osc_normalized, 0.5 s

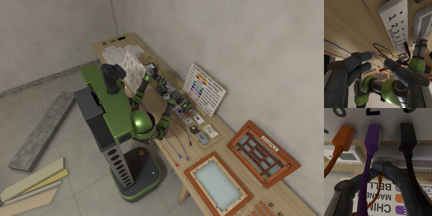R 654 -17 68, 59 -14 -80, 2 99 -15, 0, tips 0 -5 142, 12 -3 143, -12 15 147. L 502 203 163, -9 -64 -77, 84 -46 28, 22, tips 0 20 145, 12 -19 146, -12 -19 147. Base. Camera -101 -710 1360, 33 52 -79, 85 -53 0

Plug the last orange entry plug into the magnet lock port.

[0.002, 0.001, -0.010, 0.000, 0.000, 0.000, 1.00, 0.000, 0.011, -0.008, 0.000, -0.008, -0.004, 0.000, -0.009, -0.003, 0.000, 0.000, 0.000, 0.000, 0.000, 0.000, 0.65, 0.000, 0.000, 0.000, 0.000, 0.000, 0.000, 0.000, 0.000, 0.000, 0.000, 0.000, 0.000]
